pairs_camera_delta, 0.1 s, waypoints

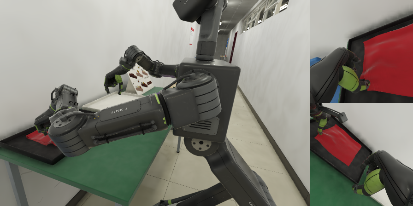R -215 -59 856, -6 94 33, -98 -13 18, 31, tips 15 14 125, 15 77 126, 6 43 74, -10 40 66, -21 39 60. L -458 133 732, -5 91 42, 100 3 5, 27, tips 15 -17 124, 15 -76 125, 6 -44 74, -10 -40 66, -21 -39 59. Base. Camera 1235, 6 -94 -33

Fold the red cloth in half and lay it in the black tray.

R: position x=-33 y=+20 z=+10 rotation rx=+0.5 ry=-0.3 rz=+0.0 grip=-1 thumb thumb_x=+0 thumb_y=-2 thumb_z=+0 index index_x=+0 index_y=-2 index_z=+0 middle middle_x=+0 middle_y=+0 middle_z=+0 ring ring_x=+0 ring_y=+0 ring_z=+0 little little_x=+0 little_y=+0 little_z=+0 | L: position x=+4 y=+1 z=+4 rotation rx=+0.4 ry=+3.8 rz=+1.3 grip=-4 thumb thumb_x=+0 thumb_y=-3 thumb_z=+0 index index_x=+0 index_y=+3 index_z=+0 middle middle_x=+0 middle_y=+0 middle_z=+0 ring ring_x=+0 ring_y=+0 ring_z=-1 little little_x=-1 little_y=+0 little_z=-1 | base forward=+0 left=+0 turn_left=+0.0
